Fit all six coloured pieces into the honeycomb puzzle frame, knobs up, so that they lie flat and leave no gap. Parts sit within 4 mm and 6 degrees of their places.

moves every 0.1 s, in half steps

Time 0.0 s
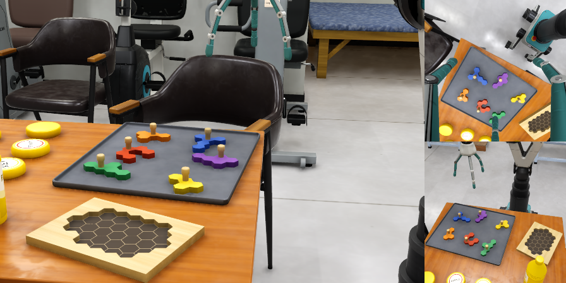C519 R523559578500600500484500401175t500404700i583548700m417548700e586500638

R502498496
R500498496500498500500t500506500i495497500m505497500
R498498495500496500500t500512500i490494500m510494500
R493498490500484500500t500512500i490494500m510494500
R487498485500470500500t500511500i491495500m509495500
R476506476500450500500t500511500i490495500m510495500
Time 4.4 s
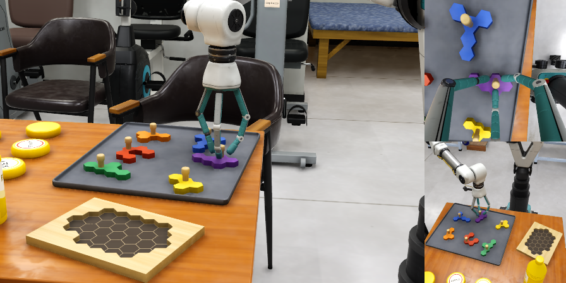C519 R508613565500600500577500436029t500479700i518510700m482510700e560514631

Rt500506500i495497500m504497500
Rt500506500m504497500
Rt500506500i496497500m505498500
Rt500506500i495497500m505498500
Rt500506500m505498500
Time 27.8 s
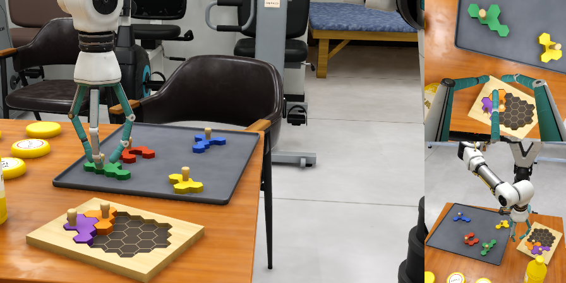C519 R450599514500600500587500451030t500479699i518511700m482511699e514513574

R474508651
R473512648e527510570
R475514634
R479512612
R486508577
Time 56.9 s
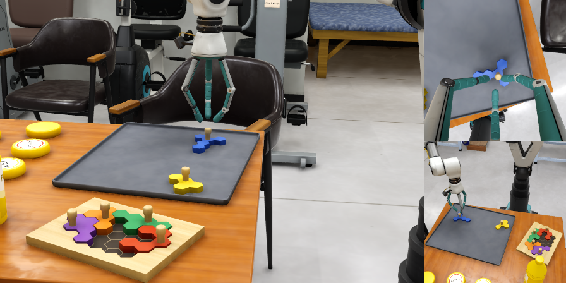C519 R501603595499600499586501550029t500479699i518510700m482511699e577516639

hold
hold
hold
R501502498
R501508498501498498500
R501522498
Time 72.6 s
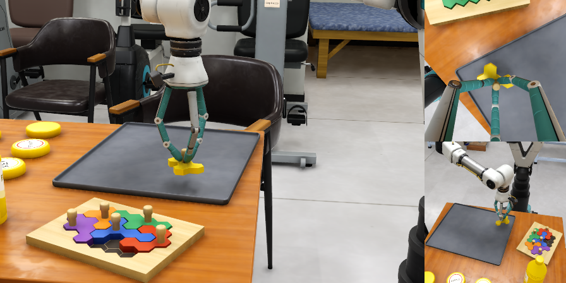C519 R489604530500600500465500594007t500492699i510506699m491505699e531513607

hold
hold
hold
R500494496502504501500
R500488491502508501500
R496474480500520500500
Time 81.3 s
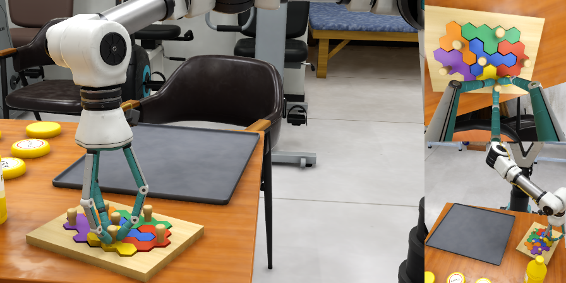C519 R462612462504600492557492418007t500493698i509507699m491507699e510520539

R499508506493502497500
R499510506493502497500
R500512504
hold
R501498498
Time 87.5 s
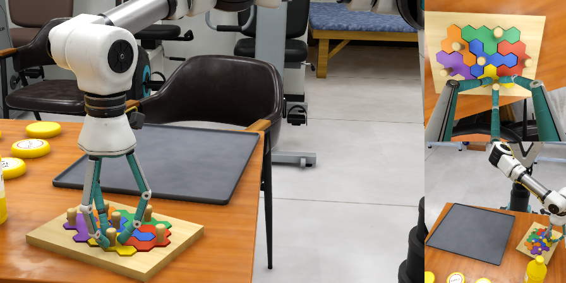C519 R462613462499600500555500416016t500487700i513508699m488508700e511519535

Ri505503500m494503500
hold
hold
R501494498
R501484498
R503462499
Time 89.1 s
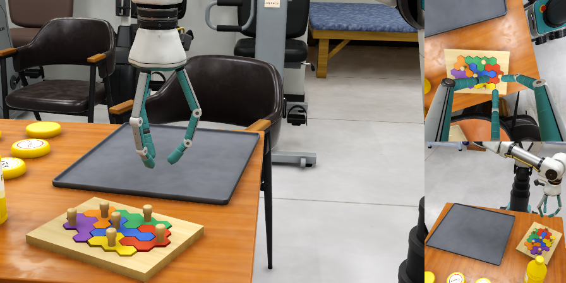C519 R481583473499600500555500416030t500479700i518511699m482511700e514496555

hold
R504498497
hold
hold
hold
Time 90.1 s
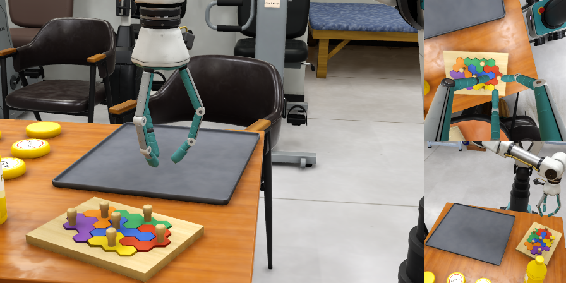C519 R482583473500600500555500416030t500479700i518511699m482511700e514496555

done
